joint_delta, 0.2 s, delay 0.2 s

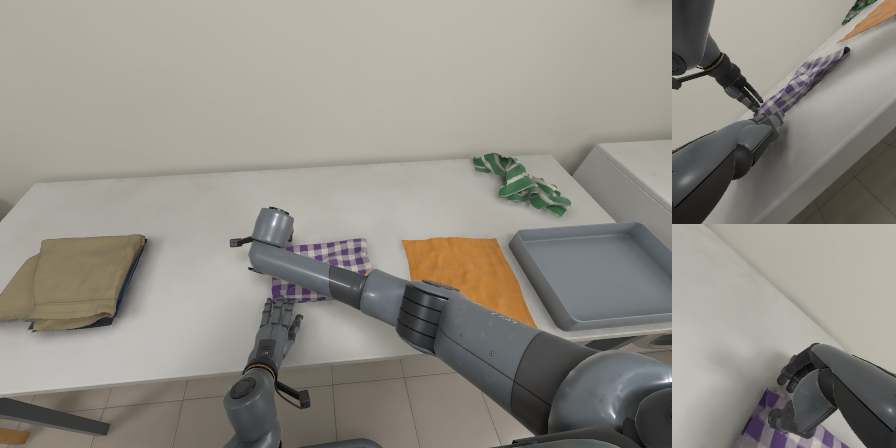R joints 46 0 -58 55 8 -61 65, 633 91 835, -3 0 -100, 100 3 -3, 33, tips 17 22 124, 26 72 125, 6 72 125, -15 72 121. L joints -21 26 -46 103 -51 -38 71, 389 90 766, 27 -1 -96, -96 12 -27, 28, tips 58 -103 74, 33 -143 96, 6 -153 101, -22 -145 97. Torso joints 736. Base. Head -7 49. Camera 127 -9 1488, 66 -8 -75, -12 -99 0

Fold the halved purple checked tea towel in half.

R500489494473496519507501t500500500i500500500m500499500r500500500 L503501498500513496492497t500500500i500500500m500506506r500500500 B500500500
